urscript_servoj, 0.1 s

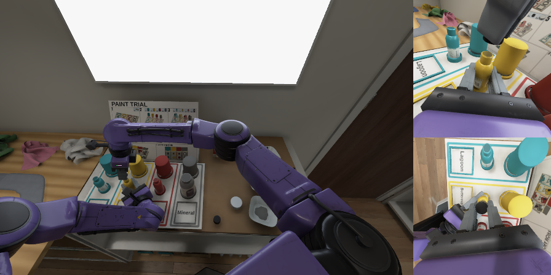R joints 88 5 88 63 -60 -86 -172, 574 81 152, 5 27 -96, 96 -27 -2, 26. L joints 95 2 37 96 -124 -108 -1, 578 88 63, 94 25 -24, 26 -97 0, 32. Torso joints 764. Base. Camera 122 -38 683, 63 -34 -70, -47 -88 0
servoj([1.5349, 0.0874, 1.5386, 1.0984, -1.0465, -1.5033, -3.0096]) # right
rq_move(184) # right
servoj([1.6500, 0.0386, 0.6526, 1.6802, -2.1655, -1.8894, -0.0172]) # left
rq_move(169) # left
set_torso([0.764])
set_base([0.000, 0.000, 0.0000])

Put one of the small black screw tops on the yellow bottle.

servoj([1.4920, 0.0817, 1.5766, 1.0883, -1.0942, -1.5166, -3.0159]) # right
rq_move(211) # right
servoj([1.6502, 0.0384, 0.6529, 1.6806, -2.1651, -1.8903, -0.0170]) # left
rq_move(190) # left
set_base([0.000, 0.000, -0.0001])
